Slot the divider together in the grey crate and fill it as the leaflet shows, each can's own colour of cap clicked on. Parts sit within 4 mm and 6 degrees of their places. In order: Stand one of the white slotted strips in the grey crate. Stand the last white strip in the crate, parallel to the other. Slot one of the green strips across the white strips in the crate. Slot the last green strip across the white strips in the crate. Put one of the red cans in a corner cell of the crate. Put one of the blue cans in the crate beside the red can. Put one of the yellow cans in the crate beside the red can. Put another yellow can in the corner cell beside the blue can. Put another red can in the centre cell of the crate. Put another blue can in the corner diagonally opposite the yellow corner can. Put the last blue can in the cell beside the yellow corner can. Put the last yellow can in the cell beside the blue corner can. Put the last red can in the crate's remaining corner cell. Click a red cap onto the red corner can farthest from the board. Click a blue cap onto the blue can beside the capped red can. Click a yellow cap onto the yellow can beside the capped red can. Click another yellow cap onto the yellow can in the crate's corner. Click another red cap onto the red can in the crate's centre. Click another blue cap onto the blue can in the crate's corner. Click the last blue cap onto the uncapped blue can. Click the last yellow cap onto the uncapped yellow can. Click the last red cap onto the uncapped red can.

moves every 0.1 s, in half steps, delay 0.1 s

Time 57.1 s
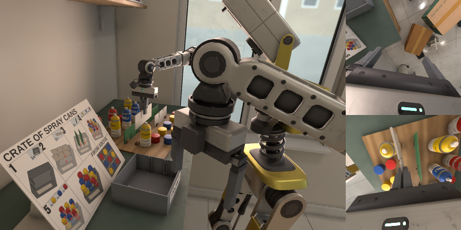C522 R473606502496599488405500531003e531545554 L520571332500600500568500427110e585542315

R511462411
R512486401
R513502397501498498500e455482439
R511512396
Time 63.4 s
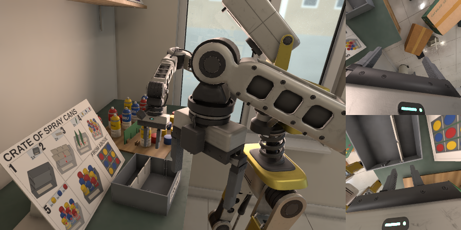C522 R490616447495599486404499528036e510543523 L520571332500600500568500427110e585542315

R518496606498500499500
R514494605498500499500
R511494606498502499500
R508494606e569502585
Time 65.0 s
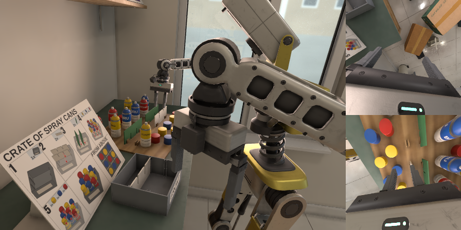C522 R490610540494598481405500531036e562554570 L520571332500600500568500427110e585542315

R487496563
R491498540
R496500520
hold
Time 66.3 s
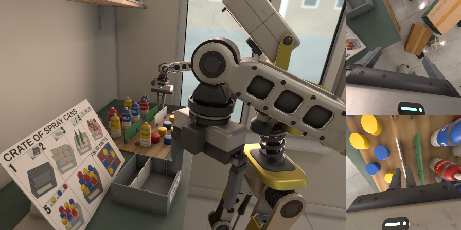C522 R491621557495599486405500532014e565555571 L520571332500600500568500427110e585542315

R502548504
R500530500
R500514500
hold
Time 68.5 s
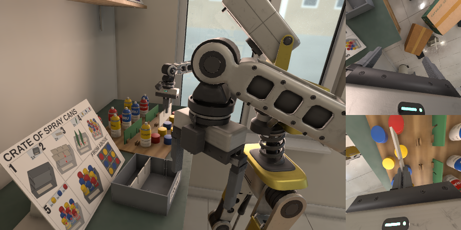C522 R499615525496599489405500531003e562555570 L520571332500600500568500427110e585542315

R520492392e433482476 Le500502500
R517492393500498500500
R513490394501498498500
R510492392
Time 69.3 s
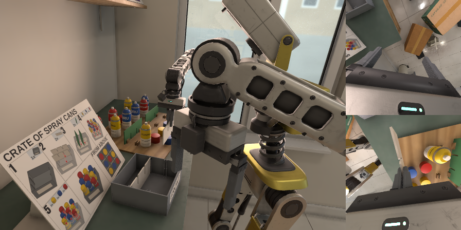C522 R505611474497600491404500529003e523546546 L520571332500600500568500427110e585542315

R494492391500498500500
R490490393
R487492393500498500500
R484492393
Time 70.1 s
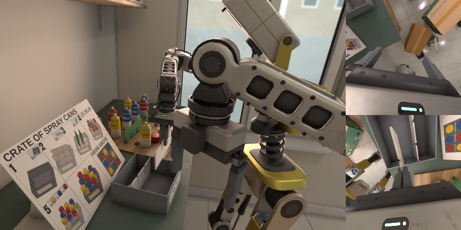C522 R500608426499600493404501527003e505544499 L520571332500600500568500427110e585542315

R486506424
R490510454
R494512479
R497508495
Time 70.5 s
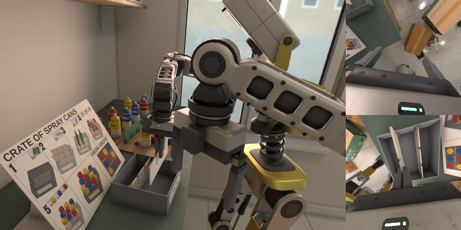C522 R497609412499600493404501527003e506546487 L520571332500600500568500427110e585542315

hold
hold
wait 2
R499500502502500501500
R497500503
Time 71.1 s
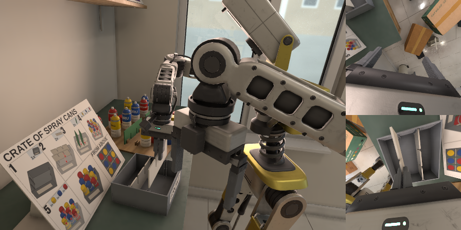C522 R497610412498600493404500527003e506547487 L520571332500600500568500427110e585542315

R499506502
R499512502
R500516500
R500516500
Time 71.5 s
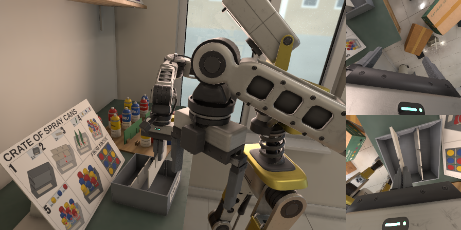C522 R497611412498600493404500527003e506548487 L520571332500600500568500427110e585542315

R500512497
R498508493
R498510496
R500512500496500502500
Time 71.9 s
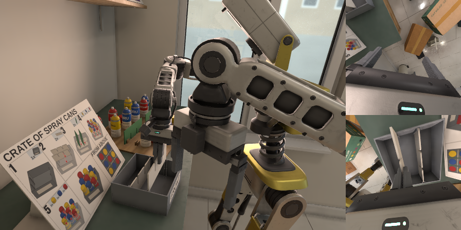C522 R497614412498600493404500527003e506549486 L520571332500600500568500427110e585542315

R500512503
R500510503496500502500
R499508502496498502500
hold
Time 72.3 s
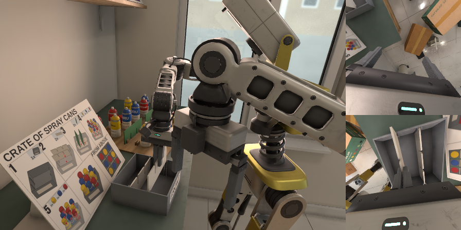C522 R497616412497600491404500527003e505550488 L520571332500600500568500427110e585542315

R499500502
hold
hold
R499516502
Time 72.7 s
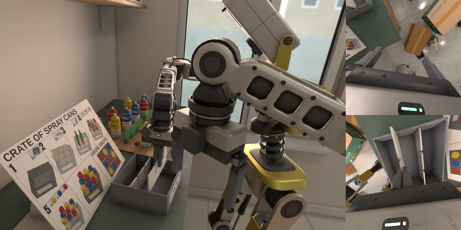C522 R497616412497599490404500527003e505550489 L520571332500600500568500427110e585542315

R499534504499500502500e499512502
R499552502e500518500
R499562502497498500500
R500556500
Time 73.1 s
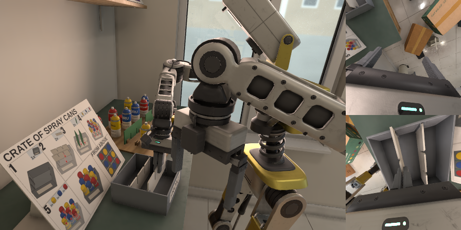C522 R497627412497599489403500526003e505555488 L520571332500600500569500427110e585542315

R500536500499500502500
R500522500
R500510500
R500504500
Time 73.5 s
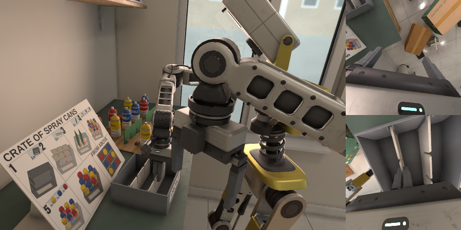C522 R497632412496599488404499526003e505558488 L520570332500600500568500427110e584542315

hold
hold
R500504500501500498511
hold
hold
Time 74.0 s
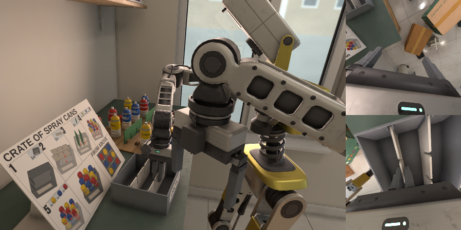C522 R497633413496599488404500526014e505558488 L520571332500600500568500427110e584542315

hold
hold
hold
R500482500
R500464503500500500522
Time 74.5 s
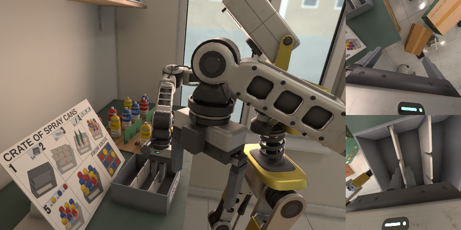C522 R497633412497599488404500526014e505558488 L520571332500600500569500427110e584542315

R494442516
R484430534
R471444560497502500500
R463470582
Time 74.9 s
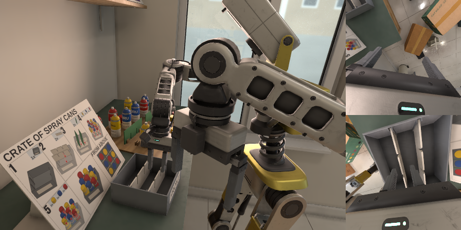C522 R495621416496599488404500526036e505552493 L520571332500600500568500427110e584542315

R458486591
R458490591499502502500
R458490591497502500500
R458490593497502500500
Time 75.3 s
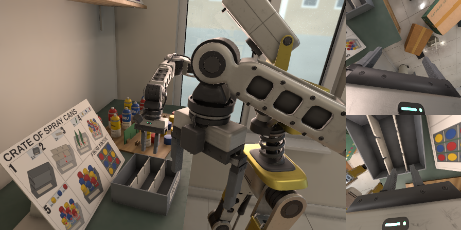C522 R485616438495599486404499528036e507549516 L520571332500600500568500427110e584542315

R458492593
R457492592499502502500e526494565
R457490592
R457490592497502500500
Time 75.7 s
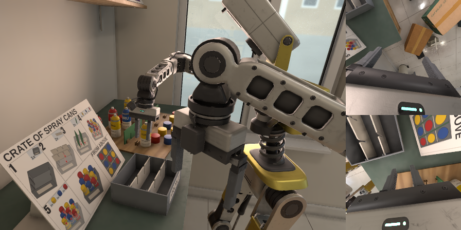C522 R477614456495599484404500529036e512549529 L520571332500600500568500427110e585542315

R458490591
R459492592497502500500
R458492593
R458492591499502502500
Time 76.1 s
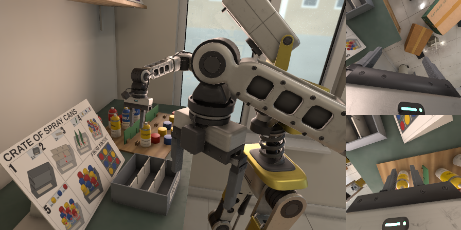C522 R468612476494598482405500530036e518550540 L520571332500600500568500427110e585542315

R460490585
R465492576500502500500
R475494555
R484496534
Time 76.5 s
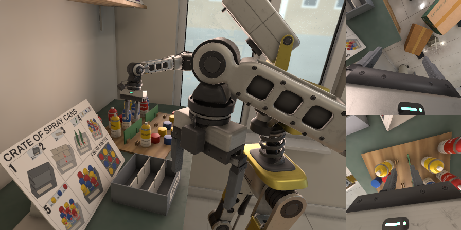C522 R460610495494598481405500531036e523551546 L520571332500600500568500427110e585542315

R492498515
hold
hold
hold
hold
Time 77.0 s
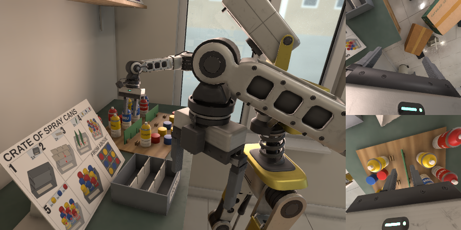C522 R458609500494598481405500532036e523551547 L520571332500600500568500427110e585542315

R501512508503500500478e498494499
R504528520508500497500
R509546532518502495500
R513562540526502491500
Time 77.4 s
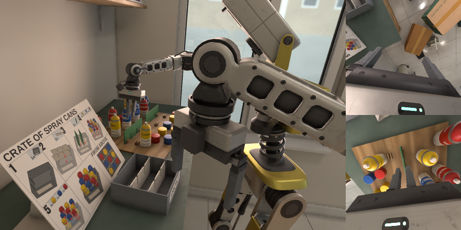C522 R459615504496599488405500532014e523551546 L520571332500600500568500427110e585542315

R509570532522500493500
R505570518514500496500
R502554507
R500532503
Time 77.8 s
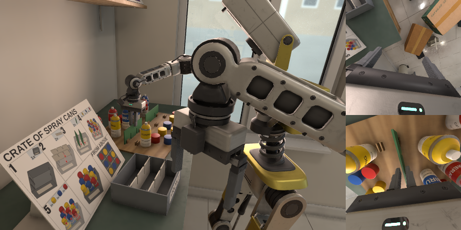C522 R460629509500600500405500532014e520555544 L520571332500600500568500427110e585542315

R500514500500500500500
hold
hold
R500500500500500500486
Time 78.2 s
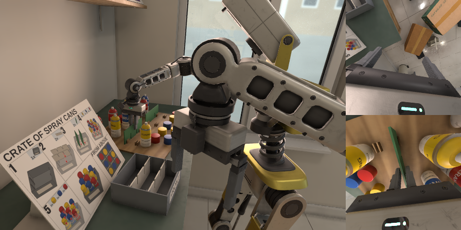C522 R460631509500600500405500532014e520556543 L520571332500600500568500427110e585542315

hold
hold
hold
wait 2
R500482500
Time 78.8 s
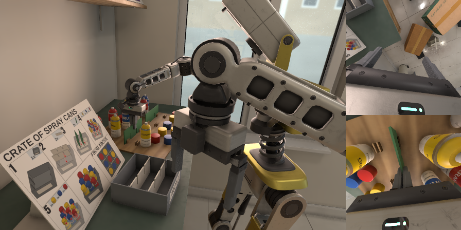C522 R460631509500600500405500532003e520556543 L520571332500600500568500427110e585542315

R500458500
R500428500500504500500
R500406500500510500500
R502398494500520500500
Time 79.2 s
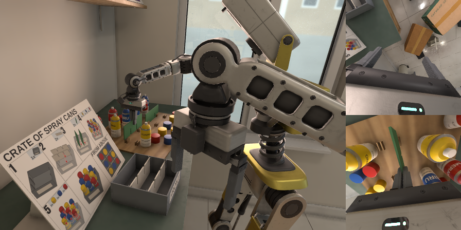C522 R460622509500600500406500533003e521553545 L520571332500600500568500427110e585542315

R503400484498530499500
R510418461498534499500e495462488
R517438438499536502500e490464481
R523462419499538502500
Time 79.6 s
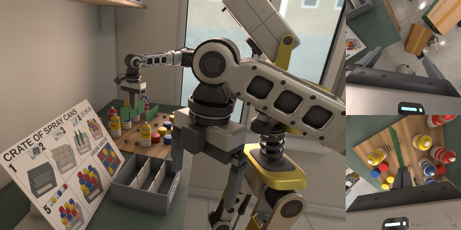C522 R461601504499600499414500552003e522545544 L520571332500600500568500427110e585542315

R525482410498538499500
R527498409500538500500
R525508408499538502500
R525512408499538502500
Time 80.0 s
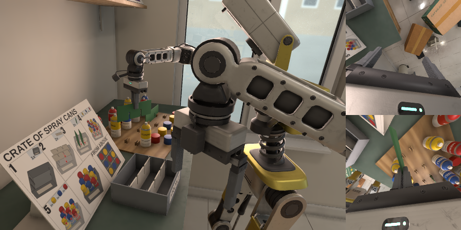C522 R466596485498600499433500574003e518541538 L520571332500600500568500427110e584542315

R525512408499538502500
R525512408499538502500
R525512410499538502500e478490441
R527512409499538502500
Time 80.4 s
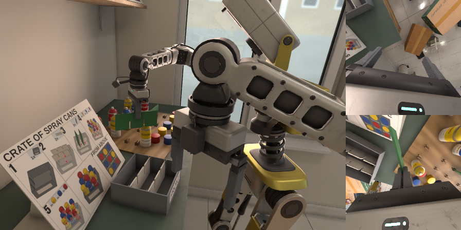C522 R473599462497600499460499592003e511539523 L520571332500600500568500427110e584542315

R527510409499538502500
R525512408499538502500
R524512409499538502500
R525512410499538502500
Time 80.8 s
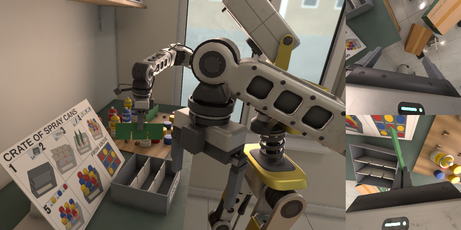C522 R477601445496600500484499599003e507539511 L520571332500600500568500427110e585542315

R527512409499538502500
R526516406499536502500
R528518405500532503500
R525520413500524503500
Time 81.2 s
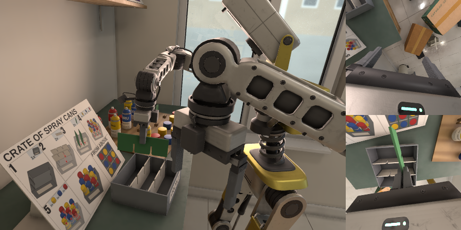C522 R484605422495600501516500599003e507541487 L520571332500600500568500427110e585542315

R522522426499516502500
R514522451
R505516476
R501508493
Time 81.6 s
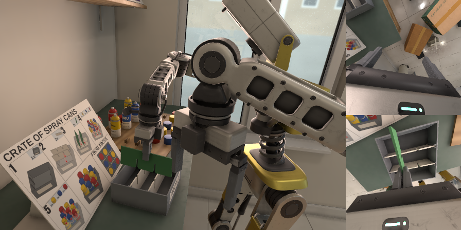C522 R488609408494600502526500597003e508543476 L520571332500600500568500427110e585542315

hold
R500500500
hold
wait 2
R499506502500502500500
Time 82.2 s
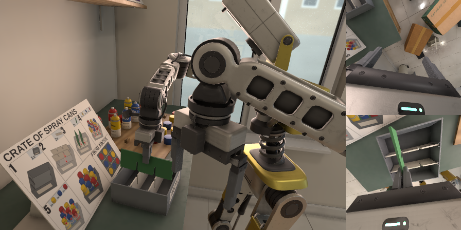C522 R488610407494600502526500597003e509544475 L520571332500600500568500427110e585542315

R499514502
R497518500
R498516499
R504510498
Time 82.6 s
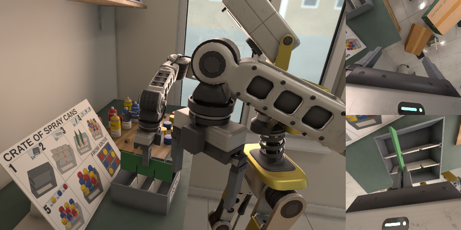C522 R487613407494600502526500596003e508546475 L520571332500600500568500427110e585542315

R507506498
R503510500500500497500
R500514500
R499514502498500496500
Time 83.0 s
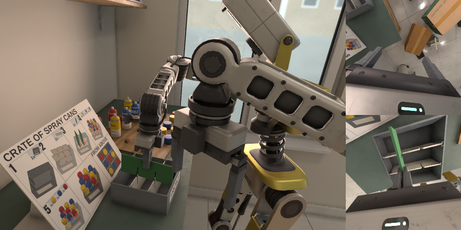C522 R488615407495600501527500596003e508547475 L520571332500600500568500427110e585542315

R497510500498500496500
R497506500498500496500
R500502500
hold
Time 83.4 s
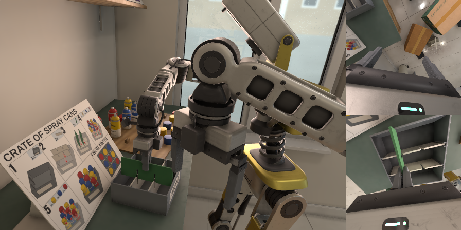C522 R488617407498600500526500596003e508549475 L520571332500600500568500427110e585542315

hold
R499514502
R497532500500500497500
R497552500
R500562500
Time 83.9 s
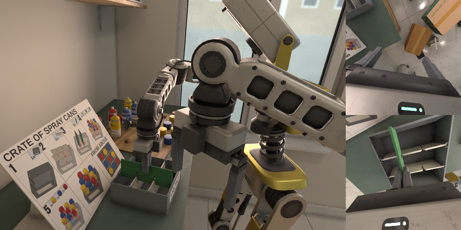C522 R487620407499600500526500596003e508551475 L520571332500600500568500427110e585542315

R500554500
R500538500500500500500
R500520500
R500508500
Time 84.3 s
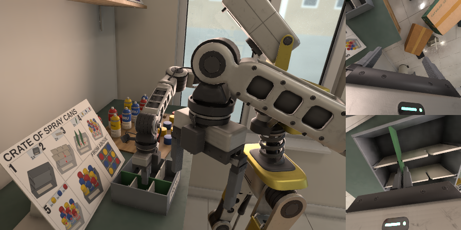C522 R487632407500600500527500596003e509558473 L520571332500600500568500427110e585542315

R500504500
hold
hold
R500504500500500500511
hold
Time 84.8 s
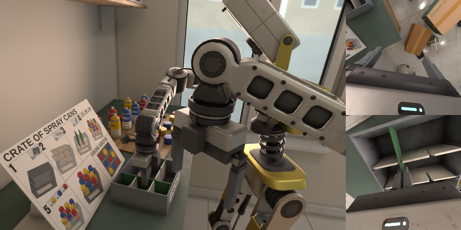C522 R487632407500600500526500596005e509558473 L520571332500600500568500427110e585542315

hold
hold
hold
hold
R500480500
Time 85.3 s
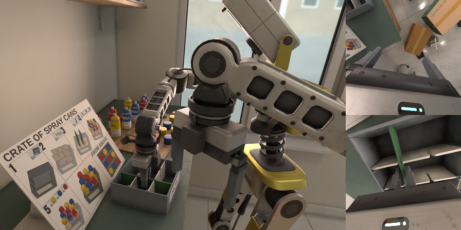C522 R487633407500600500526500596014e509558473 L520571332500600500569500427110e585542315

R502460504500500500522
R503440521500498500500
R505432546500494500500
R506450575500486503500e484450582
